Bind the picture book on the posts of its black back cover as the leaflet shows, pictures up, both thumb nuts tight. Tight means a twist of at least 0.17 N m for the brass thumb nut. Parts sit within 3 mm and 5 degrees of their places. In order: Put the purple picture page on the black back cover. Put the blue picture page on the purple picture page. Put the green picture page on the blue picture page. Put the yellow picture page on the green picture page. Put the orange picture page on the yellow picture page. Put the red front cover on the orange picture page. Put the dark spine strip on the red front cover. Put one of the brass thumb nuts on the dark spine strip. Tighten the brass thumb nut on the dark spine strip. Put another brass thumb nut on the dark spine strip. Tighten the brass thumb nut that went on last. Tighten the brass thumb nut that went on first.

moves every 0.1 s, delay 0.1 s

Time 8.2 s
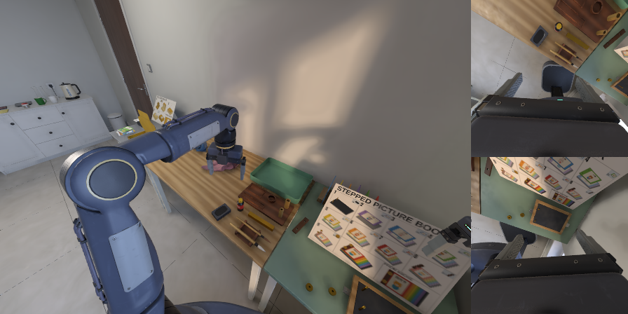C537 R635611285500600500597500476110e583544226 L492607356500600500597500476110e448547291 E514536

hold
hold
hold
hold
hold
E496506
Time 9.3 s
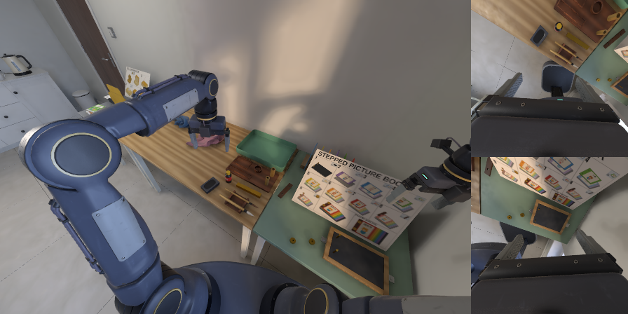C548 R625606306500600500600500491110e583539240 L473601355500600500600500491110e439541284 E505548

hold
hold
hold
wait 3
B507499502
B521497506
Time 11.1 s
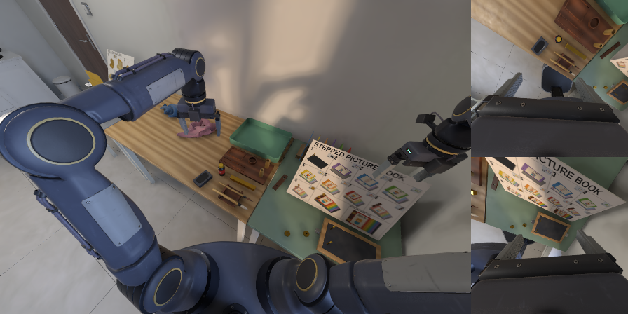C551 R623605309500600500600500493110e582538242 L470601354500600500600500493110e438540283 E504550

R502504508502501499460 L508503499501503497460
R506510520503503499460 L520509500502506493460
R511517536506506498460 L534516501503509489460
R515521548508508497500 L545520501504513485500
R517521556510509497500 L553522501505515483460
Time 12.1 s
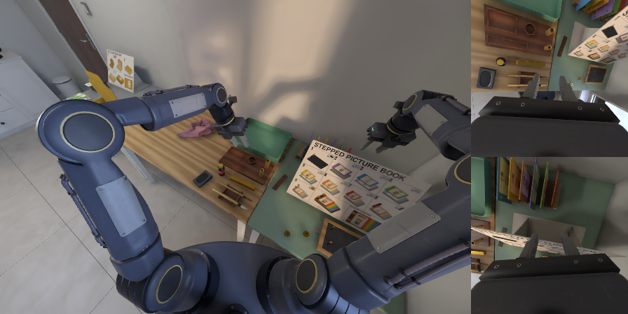C551 R635618357512596526594497467033e593550275 L514619355548588501576459450025e439547296 E504550

R507518567512511496500 L558517486507521475500
R505528565512510496500 L559515481507522473500
R504535558511508496500 L556512478507522473500
R503540550509507496500 L552512474508523473500
R502547532506505497500 L546511472508524473500
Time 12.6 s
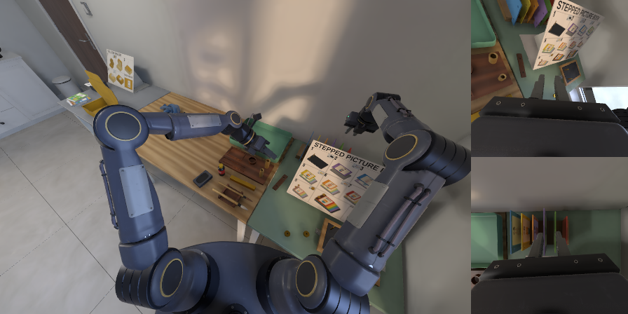C551 R639633392525588541586499450024e593569299 L546628345580558484526443422020e437568317 E504550

R500549515504503499500 L540510470507524472500
R501539504 L533510467507524472500
R500526500 L526511466507523472500
R499512498 L520511468507521474500
R499504498 L516510470506520477500
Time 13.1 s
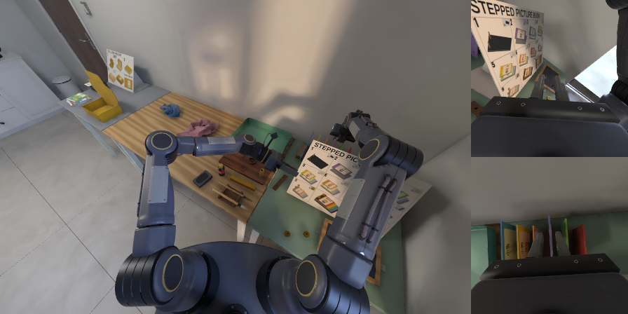C551 R639654398527586543584500446024e594577305 L565635328585518450461458418020e445607333 E504550

L511507478504514484500
L507505485503509489500
L502502492502505494500
hold
hold
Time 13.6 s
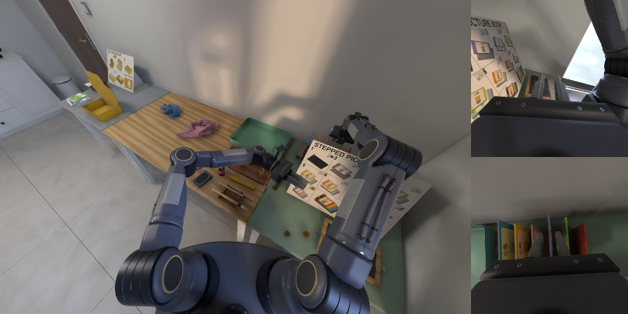C551 R639654398527586544584500446024e593577305 L569638320576503435437475426020e452619334 E504550

hold
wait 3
R498497499 L498498498
hold
hold
R499499498
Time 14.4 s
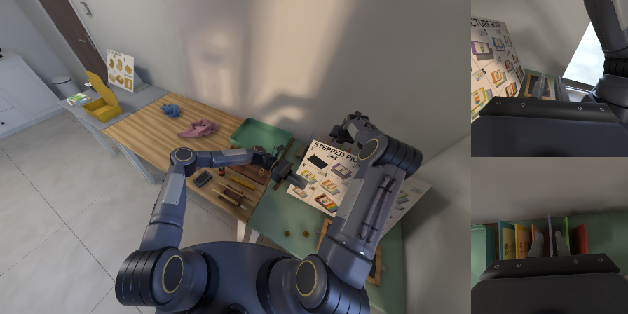C551 R639654398527586544584500446024e593577305 L569638320576504435438474426020e452619334 E504550

hold
R499500499
R499506499500500499500
R500514499
R500520499500501499500
R500523499
R499521499499500499500
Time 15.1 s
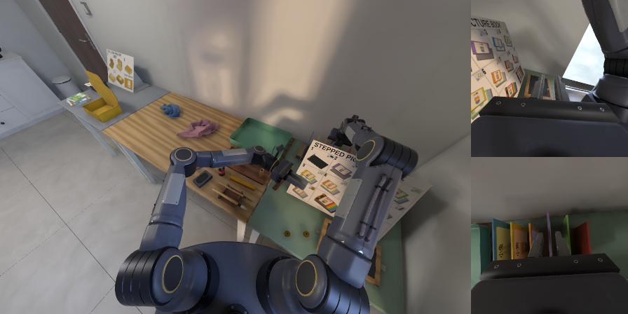C551 R639661398529586543584499446024e593580307 L569638320576504435438474426020e452619334 E504550

R500516499
R499507499
hold
hold
R499499499500500500476
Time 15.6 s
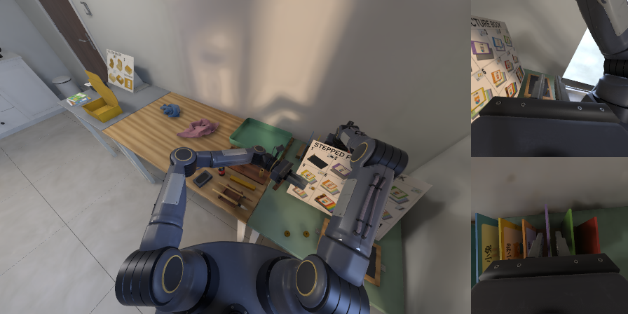C551 R639667398529586542584498446024e593583308 L569638320576504435438474426020e452619334 E504550

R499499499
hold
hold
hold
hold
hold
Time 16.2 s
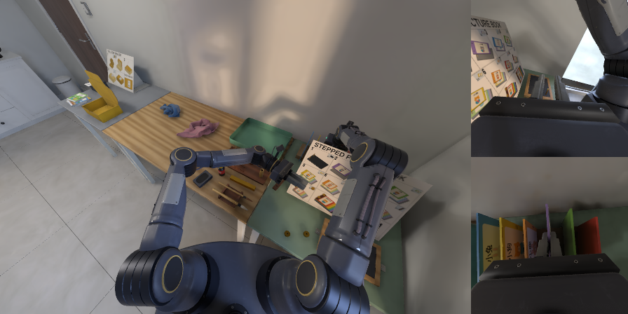C551 R639667398529586542584499446003e594583308 L569638320576504435438474426020e452619334 E504550

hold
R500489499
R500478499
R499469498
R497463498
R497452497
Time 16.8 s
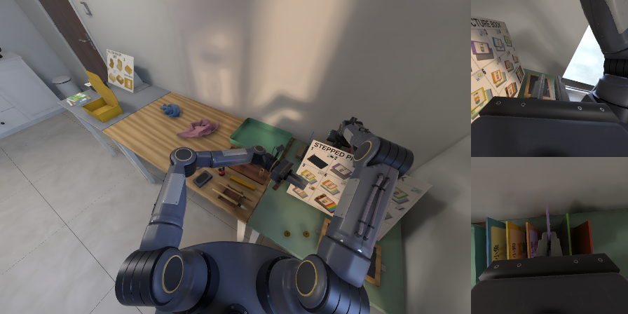C551 R639657398529586542584498446005e592577305 L569638320576504435438474426020e452619334 E504550

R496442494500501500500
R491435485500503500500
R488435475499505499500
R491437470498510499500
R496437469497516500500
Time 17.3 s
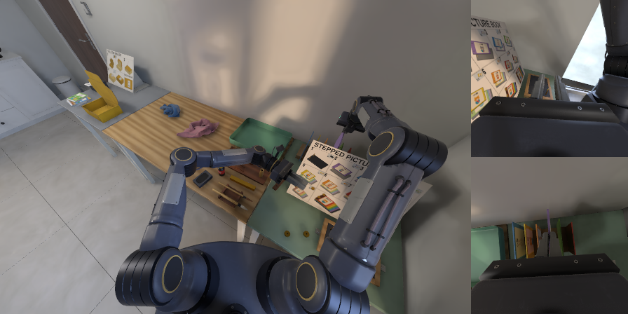C551 R636625391532586540581497441003e586559294 L569638320576504435438474426020e452619334 E504550

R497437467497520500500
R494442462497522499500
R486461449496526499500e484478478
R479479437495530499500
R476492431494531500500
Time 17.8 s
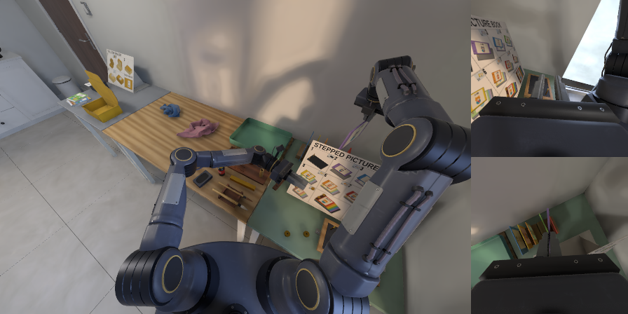C551 R632598368546587519549493413003e577546281 L569638320576504435438474426020e452619334 E504550

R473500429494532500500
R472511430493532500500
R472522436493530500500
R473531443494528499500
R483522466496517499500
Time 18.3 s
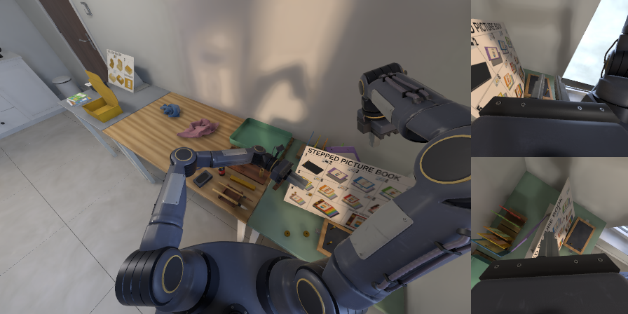C551 R617603332546587483494484402000e573538266 L569638320576504435438474426020e452619334 E504550

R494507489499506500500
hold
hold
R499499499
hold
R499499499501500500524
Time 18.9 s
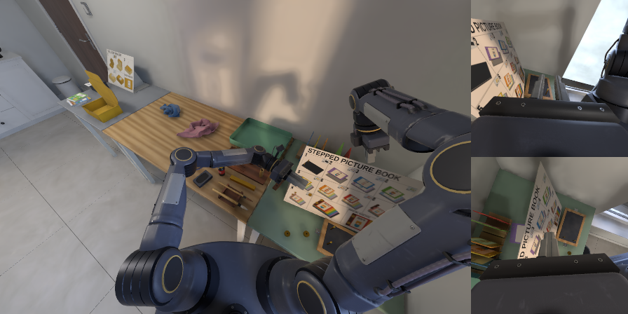C551 R615607327545586476484482403000e573538265 L569638320576504435438474426020e452619334 E504550

R501501504502502501500
R503503512504506504500
R507506523508512508500
R511508531511516511500
R513510537512519513500
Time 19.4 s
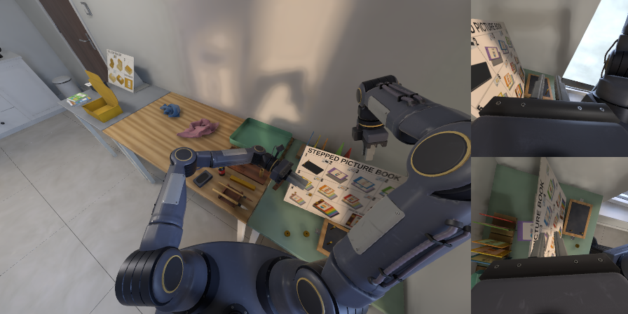C551 R618610336531593480469490405024e574542275 L569638320576504435438474426020e452619334 E504550

R514511542514521514500
R513511542514520513500
R512509538513518512500
R509506529511514510500
R506504520508510507500
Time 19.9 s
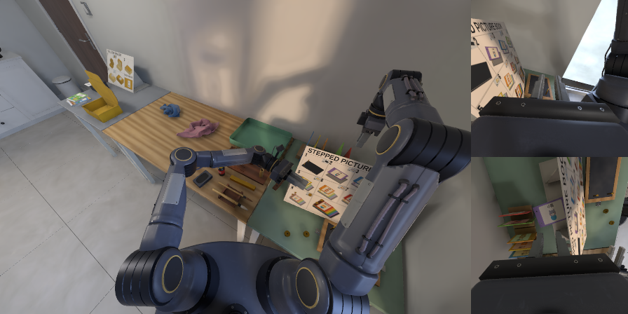C551 R625615357503600496439499420024e582555292 L569638320576504435438474426020e452619334 E504550

R502501510504506504500
R500500502502502501500
hold
R498498499
hold
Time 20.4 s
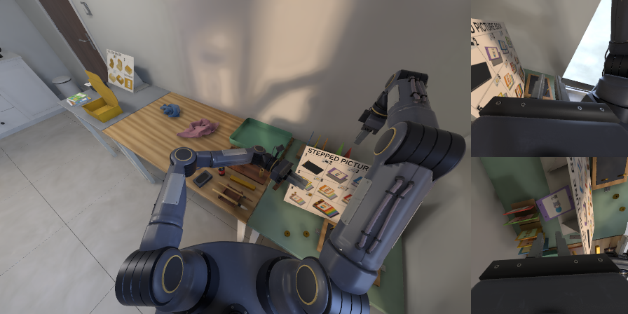C551 R626616360500600500435500424024e584557293 L569638320576504435438474426020e452619334 E504550

hold
hold
R499500496497499499500 L497501502496500504506
R499501493494497498500 L494504507491499508500
R498502491490495497500 L490508512486499512500
R499503488486493496500 L488510516482498517500
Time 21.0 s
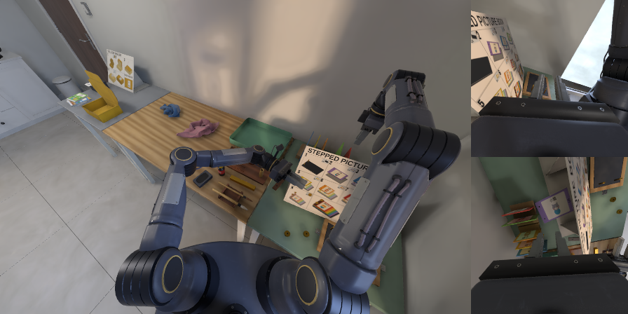C551 R626616359502600494438496422024e583559296 L568639322576504435441462429026e451618334 E504550

R499505486484491496500 L487511517479498519500
R499505484483491496500 L487511517479498519500
R499504483481491495500 L487512518478498520500
R499503484481491495500 L487512518478499520500
R499504484482490495500 L486512518478499520500
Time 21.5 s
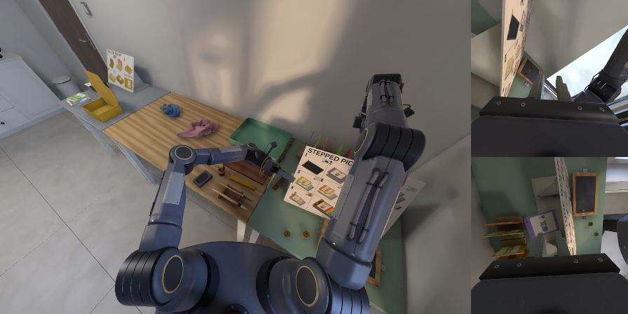C551 R626619351513592464450475417024e580566304 L561646332577506436466419452026e452615334 E504550

R499504484482490495500 L486512518478498520500
R499502486483492495500 L487511516480498519500
R499502488485493496500 L488511515481498518500
R499501491489494497500 L491508512485499514500
R500500493493496498500 L494505508490499509500
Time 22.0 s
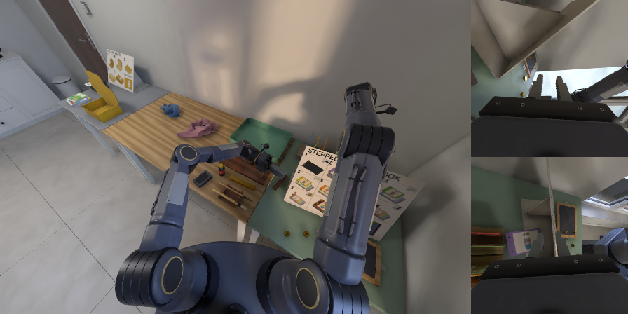C551 R626621344528576441460453421024e575569308 L554653342576508436500401487026e455615334 E504550

L496502503495500505500
hold
hold
hold
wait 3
R498506493
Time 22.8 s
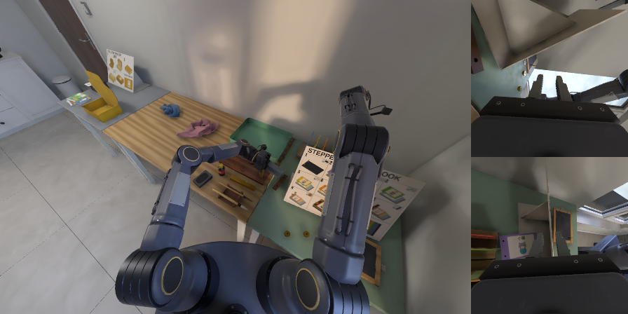C551 R627621343530573438462450422024e574569309 L553654344576509435506400494026e456616334 E504550

R498514488
R498517486
R497517486
R497517486
R498514488500501499500
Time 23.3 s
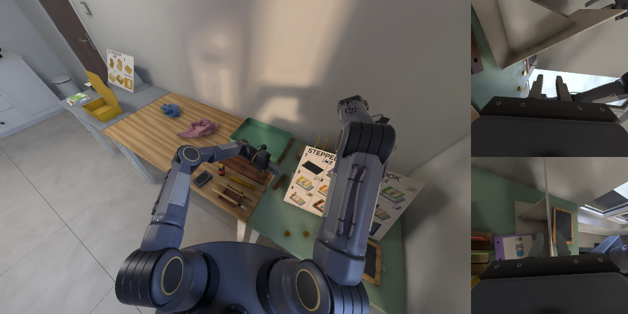C551 R626630337530573438462450422024e573565306 L553654344576509435506400494026e456616334 E504550

R499507493
R499501497500500500500
hold
R499499499500500500476
hold
hold
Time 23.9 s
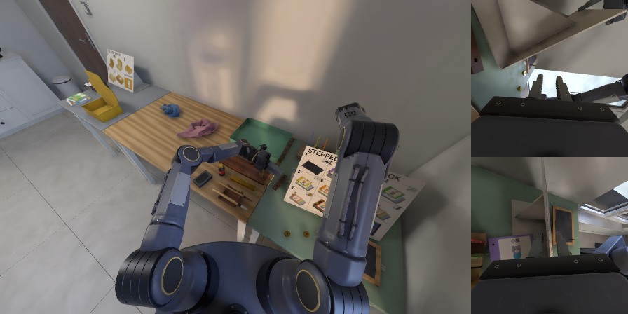C551 R626633335530572438461450423024e573564306 L553654344576509435506400494026e456616334 E504550

hold
hold
hold
hold
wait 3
R498494498500500500500
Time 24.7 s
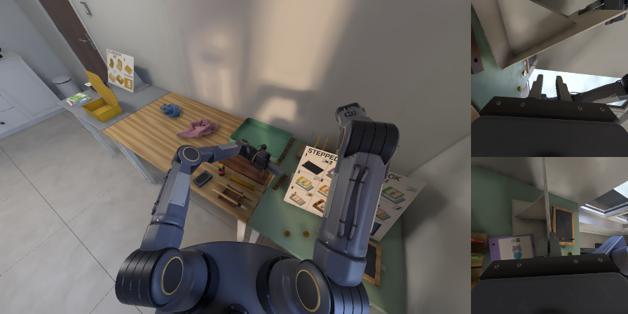C551 R626633335530572438461450422003e573564305 L553654344576509435506400494026e456616334 E504550

R498490497501500500500
R497487496
R497487495501500499500
R496487495501500499500
R496486493501500499500
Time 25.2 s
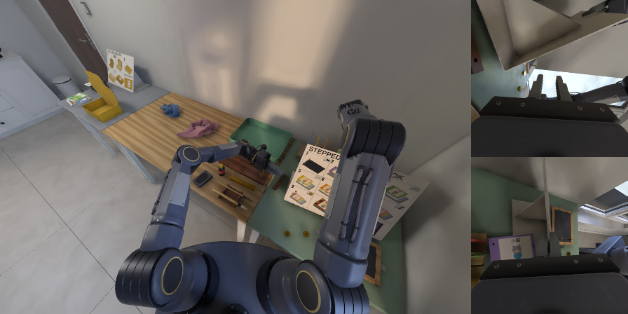C551 R625629333531573440461452421003e571560302 L553654344576509435506400494026e456616334 E504550

R494485490502499500500
R493484488502499499500
R492483487502499499500
R492484488502498499500
R491484489502495500500
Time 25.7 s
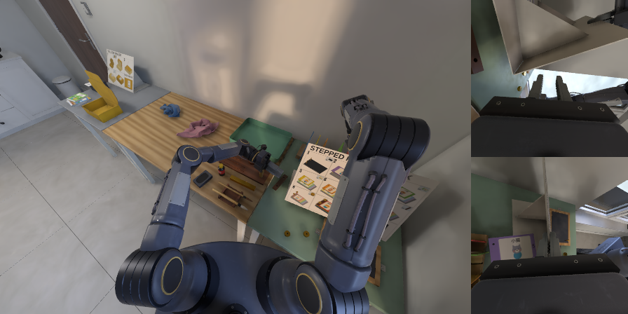C551 R622621328534575443462456419003e569551293 L553654344576509435506400494026e456616334 E504550

R489485491501491500500
R488485494500488500500
R488486496500486500500
R488486497500485501500
R488487497500486501500
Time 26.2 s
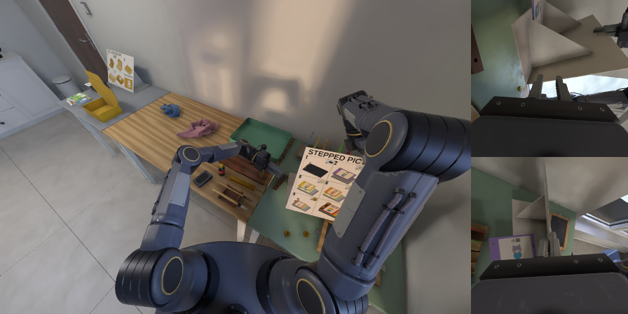C551 R617614325546576453480458412003e567542280 L553654344576509435506400494026e456616334 E504550

R488487497500486500500
R488487496500485500500
R488488495500486501500
R489489494499486501500
R490491494500485500500
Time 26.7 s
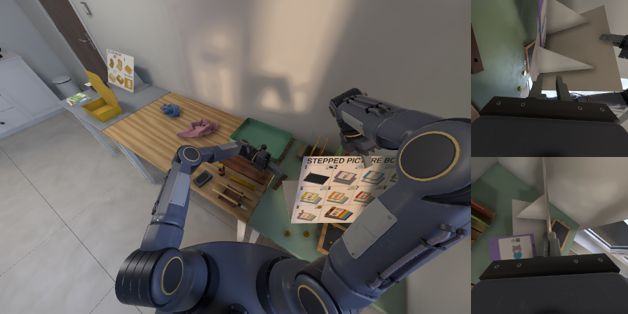C551 R611607323557576468506458410003e568537266 L553654344576509435506400494026e456616334 E504550

R491491494500485500500
R491491492500486501500
R491493491500486501500
R492494490500485500500
R492494490499485500500
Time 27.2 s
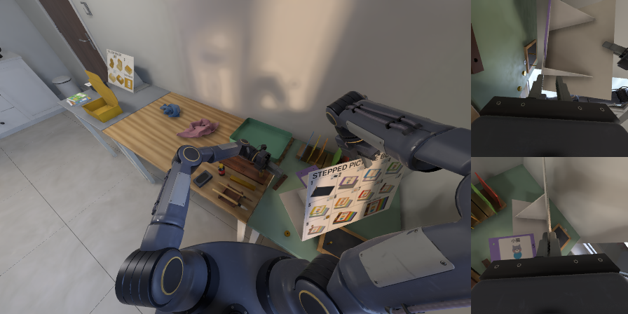C551 R606604320563576487532458415003e575536251 L553654344576509435506400494026e456616334 E504550

R492493490499486500500
R492493489500486500500
R492494489500485500500
R492495490500486500500
R492495491500487500500
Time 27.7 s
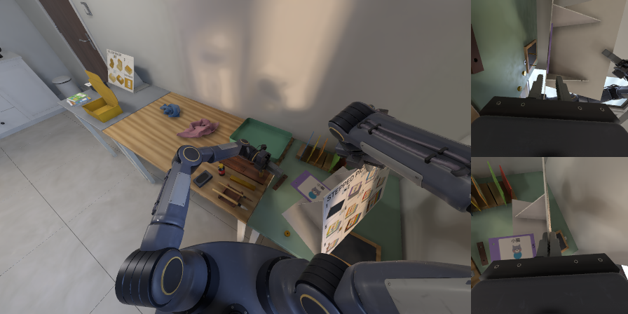C551 R603601315565576505555458428003e585539236 L553654344576509435506400494026e456616334 E504550

R494495492500489501500
R496497495500494501500
R498498498
R498498499499500499500
hold
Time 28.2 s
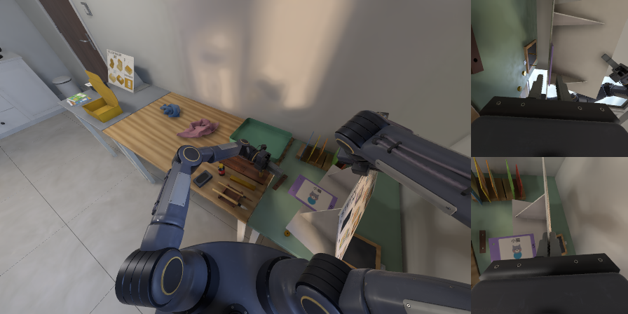C551 R601600312563576514565458436003e588541231 L553654344576509435506400494026e456616334 E504550

hold
hold
hold
L506499493500500500494
L514499486
L521499481
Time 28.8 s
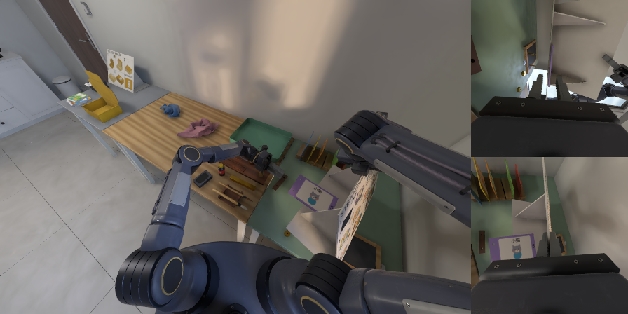C551 R601600312563576514564458436003e588541231 L556654341576509435507400494020e457615334 E504550

L526500477
L524501478
L520501480
L516501485
L512500488
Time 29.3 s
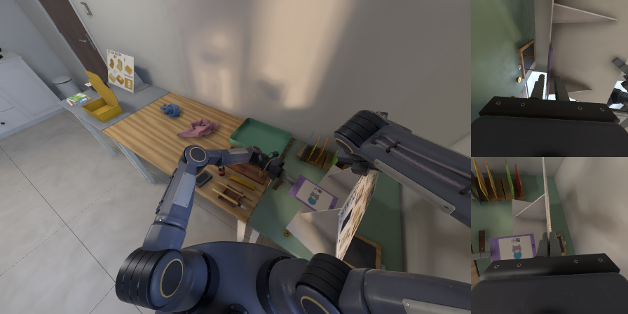C551 R601600312563576514564458436003e588541231 L569655331575509435507400494020e463615334 E504550

L506499493
hold
L499500499
L499500499500500500480
L499499499
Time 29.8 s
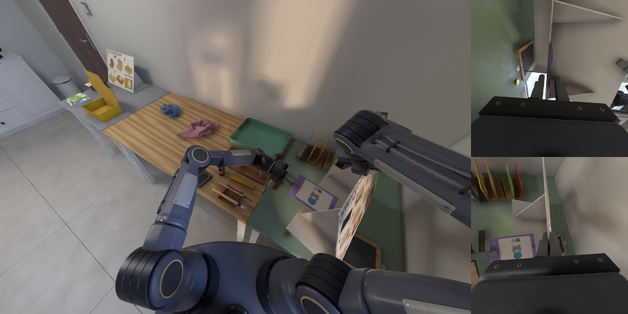C551 R601600312563576514564458436003e588541231 L571655329576509435507400494020e464615334 E504550

hold
hold
hold
hold
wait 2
L492495505
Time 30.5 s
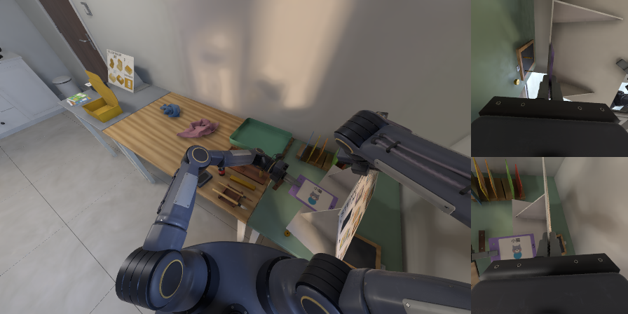C551 R601600312563576514564458436003e588541231 L571655329576509435507400494003e464615334 E504550

L485491511
L476490519
L469491524
L461493526500500500500
R499499499 L453494524500499501500
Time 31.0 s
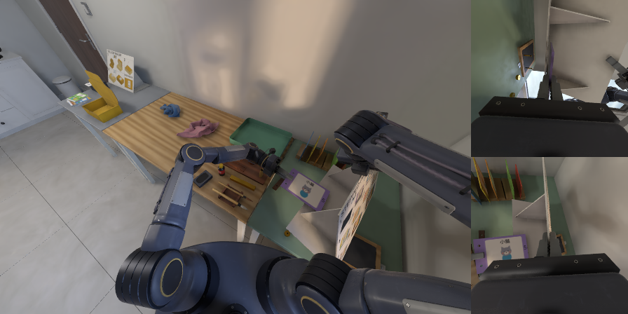C551 R601600312563576514565458436003e588541231 L559651339576509435507400494003e456613334 E504550

R502500502499504499500 L448498513501497501500
R506502505499510499500 L446501502501495501500
R509503508499515498500 L447503495501495502500
R512504510499517498500 L452503493501496502500
R513505511499518499500 L464502494501497501500
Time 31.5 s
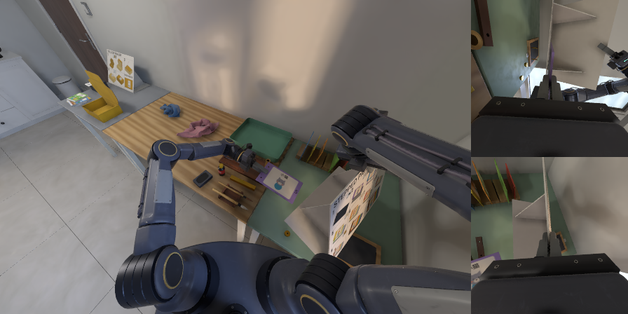C551 R605602315566575501552456427003e580537242 L531651343580513442511401493003e431605331 E504550

R513505511499519498500 L476501495501498501500
R514505510498518498500 L488500497
R514506510498518498500
R514506510499518499500
R515507510499518499500
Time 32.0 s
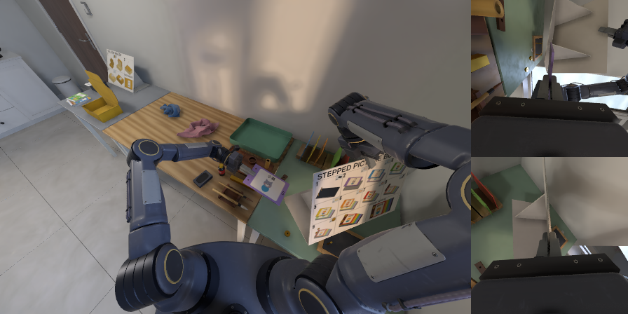C551 R612606322562574475521453414003e570537264 L522652341581515444512401492003e425602329 E504550

R516507509499518499500
R517508509498518499500
R517509509498517499500
R518510509498518499500
R518511509499519499500
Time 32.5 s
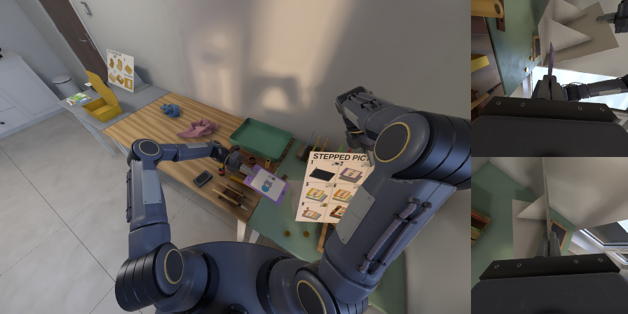C551 R621611328549573453490451413003e568546287 L522652341581515444512401492003e425602329 E504550

R518513509499518499500
R518515509499516499500
R518518509499515499500
R517520508500513499500
R515519506500511499500
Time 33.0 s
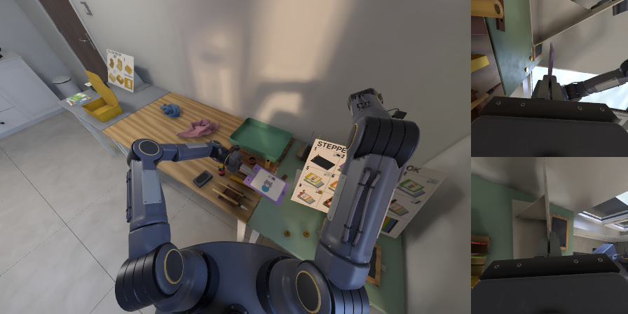C551 R631620333531573438462450422003e575563303 L522652341581515444512401492003e425602328 E504550

R511516504499508499500
R505514502499504500500
R501512500
R500510499
R499510498
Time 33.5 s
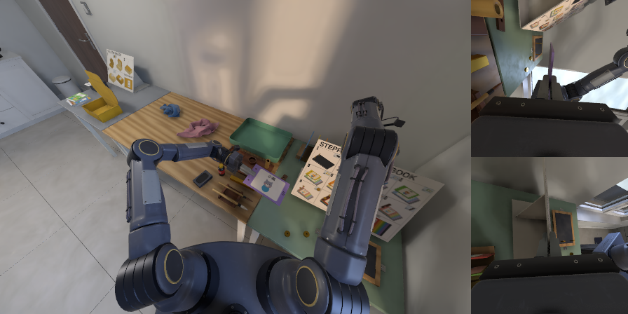C551 R636629335525573436454450426003e579571308 L522652341581515444512401492003e425602328 E504550

R499510498
R499505499
hold
R499498499500501500500
hold
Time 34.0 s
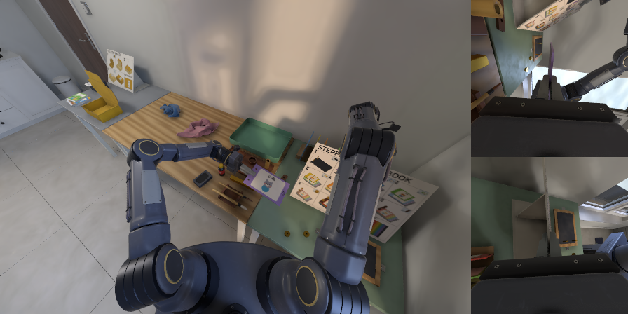C551 R636633335524572436454450426003e580572309 L522652341581515444512401492003e425602328 E504550

hold
R499499499 L509501493
R499500498500500500533 L520504485
L533506476
R499499499 L542507471
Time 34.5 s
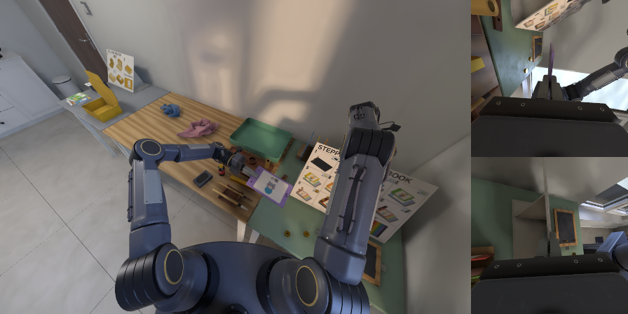C551 R636633335524573436453450427003e580572309 L529653337581514444512401492003e429604330 E504550

R498493505503500498500 L548508467499499499500
R496485510506500496500 L549509466
R495477514509500494500 L548510466
R494472513511500493489 L548509466
R488472499512501493500 L548509466
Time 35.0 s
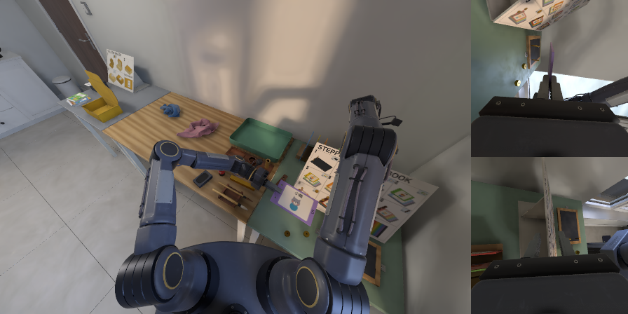C551 R634626340529577443450462422036e576567306 L555659319582513444511401493003e445611334 E504550

R481477481511502494500 L549509467
R475487463507504497500 L549509466
R472499452502505500500 L548509467
R471504447500505501500 L550509466
R471505447500505502500 L549509468
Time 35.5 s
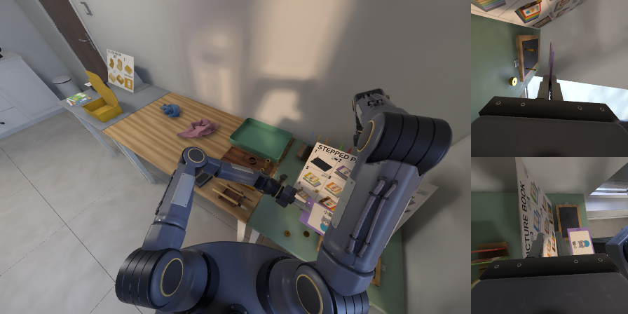C551 R623619324531582452444476421024e569545284 L583664301582513444511401493003e468621333 E504550

R471505449500505502500 L546509469500499500500
R473504453499505501500 L541509472
R479502463499504501500 L529512479
R486501474 L517515488
R492500487 L507516496
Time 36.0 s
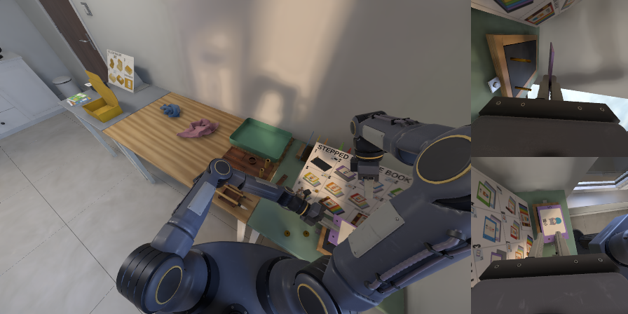C551 R609622301526583451438475425024e571537263 L604671287582514444512401493003e486629326 E504550

R497499496 L501515499
L499510500
hold
hold
hold
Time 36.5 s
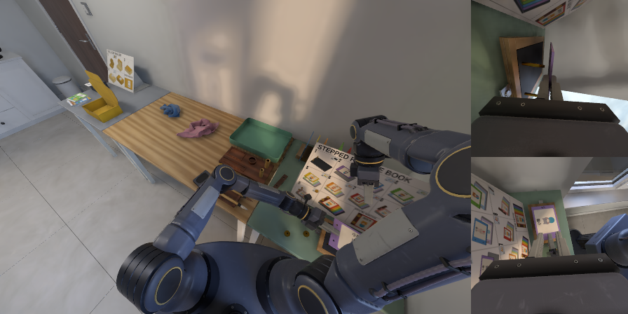C551 R609622299526583450438474426024e571537262 L605676286582514445512401493003e487633325 E504550

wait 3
L498500499
L497502498501499500500
L497503498
L498503498
L498504499
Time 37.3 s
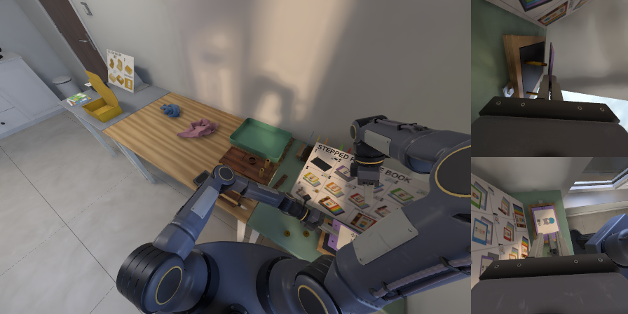C551 R609622299526583450438474426024e571537262 L605678286583514445512401492003e487634325 E504550

L499504499
L499504499
L499504499
L499503500
hold
